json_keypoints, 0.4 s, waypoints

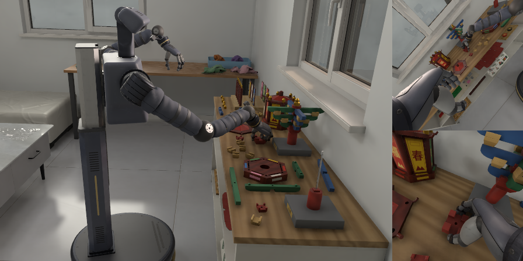R 727 10 24, 7 40 -92, 99 -16 0, 51, tips 15 11 125, 23 77 126, 6 77 125, -10 40 63, -21 39 57. L 341 400 332, 0 -1 -100, -83 56 0, 43, tips 15 -18 124, 21 -76 125, 4 -76 125, -12 -77 122, -27 -79 109. Base. Camera -67 -1534 694, 26 90 -35, 96 -26 3
{"right": {"points": [719.0, -37.3, 133.8, 691.8, 16.1, 23.9, 761.9, 4.6, 24.0], "thumb": [15.3, 11.2, 124.7], "index": [23.5, 77.4, 125.5], "middle": [6.0, 77.3, 125.4], "ring": [-9.8, 40.2, 63.1], "little": [-20.8, 39.2, 56.7]}, "left": {"points": [340.6, 400.6, 452.5, 314.5, 417.7, 332.4, 366.8, 382.2, 332.6], "thumb": [15.0, -17.9, 124.1], "index": [20.9, -76.2, 125.1], "middle": [4.2, -75.9, 124.8], "ring": [-12.4, -77.0, 121.7], "little": [-27.4, -79.1, 109.0]}, "base": [0.0, 0.0, 0.000]}

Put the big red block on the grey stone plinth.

{"right": {"points": [705.0, -52.0, 158.4, 687.6, 1.0, 48.5, 742.4, -10.5, 48.6], "thumb": [16.1, 28.2, 122.7], "index": [22.7, 67.3, 124.5], "middle": [6.0, 67.2, 123.4], "ring": [-9.8, 40.2, 59.1], "little": [-20.6, 39.2, 53.9]}, "left": {"points": [340.5, 400.6, 452.5, 314.3, 417.8, 332.4, 366.8, 382.1, 332.7], "thumb": [15.1, -17.6, 124.1], "index": [20.9, -76.4, 125.2], "middle": [4.2, -76.0, 124.9], "ring": [-12.4, -76.8, 121.7]}}
